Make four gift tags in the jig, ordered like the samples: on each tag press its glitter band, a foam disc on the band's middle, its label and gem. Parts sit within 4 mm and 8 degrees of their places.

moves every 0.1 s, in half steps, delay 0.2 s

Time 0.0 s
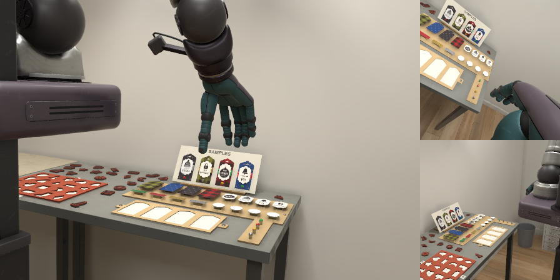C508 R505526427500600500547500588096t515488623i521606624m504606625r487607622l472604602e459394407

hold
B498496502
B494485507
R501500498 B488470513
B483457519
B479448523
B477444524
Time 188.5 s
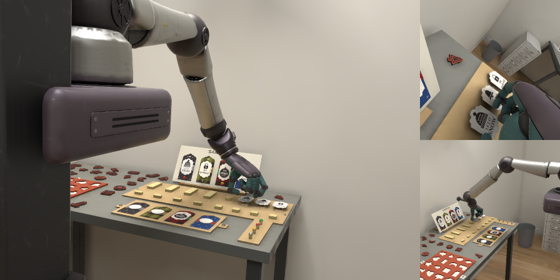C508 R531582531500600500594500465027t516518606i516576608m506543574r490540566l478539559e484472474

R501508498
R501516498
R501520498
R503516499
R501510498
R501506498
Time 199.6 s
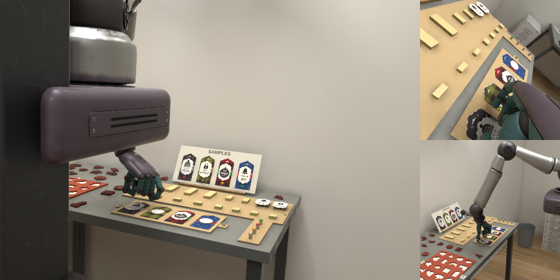C508 R458581508492600502594508467027t516518607i516576608m506544574r490540566l478539559e447449474

R638494526500502496500
R638496526
R638498526
R640500527499502497500e569526500
R640500527500500496500
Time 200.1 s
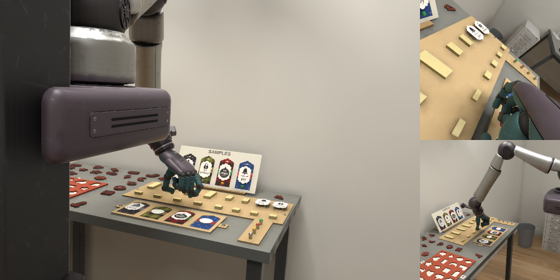C508 R485579514495600502594506466027t516518607i516575608m506544574r490540566l478539559e460450475

R640502527500500496500
R638504526500500496500
R638504526500502496500
R638506526
R638508526500502496500
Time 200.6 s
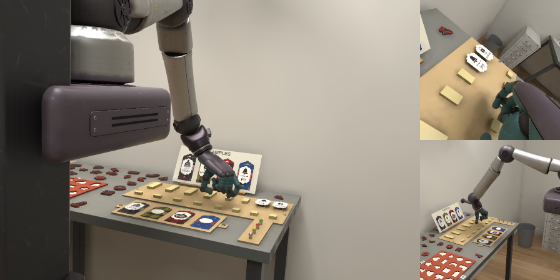C508 R513580520497600501594503466027t516518607i516575608m506544574r490540566l478539559e474456475

R635508525e559570487
R615510521
R588508517
R553504508501500498500
R527502502
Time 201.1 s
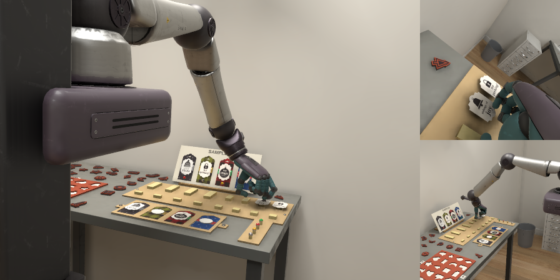C508 R538582525499600500594501465027t516518607i516575608m506544574r490540566l478539559e488468472

hold
hold
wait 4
R498498499
hold
hold
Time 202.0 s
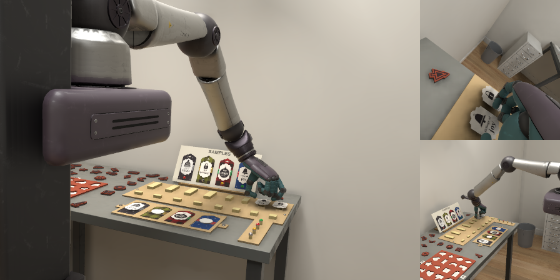C508 R543582526499600500594501465027t516518607i516575608m506544574r490540566l478539559e491472471

R496508498
R496514498501502498500
R496518498
R498514499
R500510500
hold
R499506497
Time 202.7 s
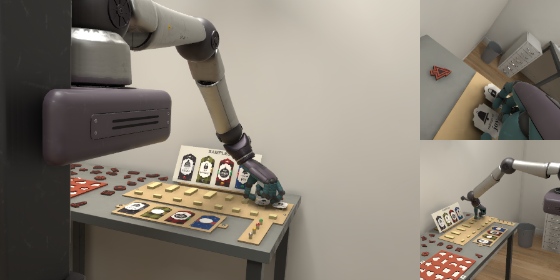C508 R543585527500600500593500464027t516518607i516575608m506544574r490540566l478539559e490475472

hold
hold
Rt501505500i501496501
R499504497
R499504497499500502500
Rt500501500i500500501
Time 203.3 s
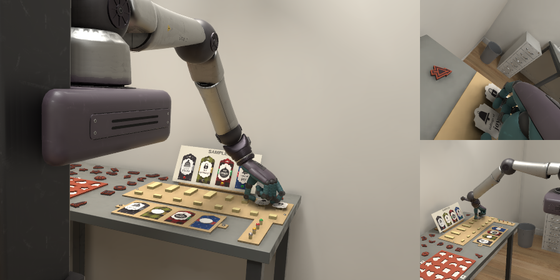C508 R543585527501600500593499464026t516519607i516575607m506544574r490540566l478539559e490476472

Rt500499499i500498499m500500499
Rt499501499i500496499m500500497r500500497l501500498
Rt500501499
Rt500503499i500496500m500500497r500500497l501500497
R498498499m500500497r500500497
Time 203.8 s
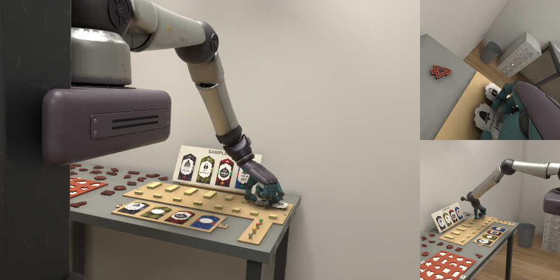C508 R543585527501600500593499464022t517521606i517571607m506544573r490541565l479539559e490476472

Rt500503499m500500497l500500498
R499498497i500495499m500500497r500500497l500500498
R499496497i501495499m500500497r500500497l500500498
Rm500500497l500501498
Rm500500497r499501498
